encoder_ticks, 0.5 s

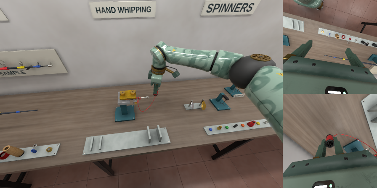R joints 100 25 -96 72 -121 102 130, 596 -153 120, 0 0 -100, -91 41 0, 25. L joints 150 86 -117 116 157 -139 85, 374 430 283, 0 0 -100, 0 100 0, 110. Torso joints 267. Base. Head -8 45. Camera 177 -11 524, 70 -10 -71, -14 -99 0
3182,2327,960,2872,677,3204,3530,25,3757,3021,715,3372,3830,468,3019,110,267,0,0,2048,1956,2561

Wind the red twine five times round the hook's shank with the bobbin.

3290,2219,926,2841,757,3206,2931,0,3757,3022,715,3373,3830,468,3019,110,267,0,0,2048,1956,2560
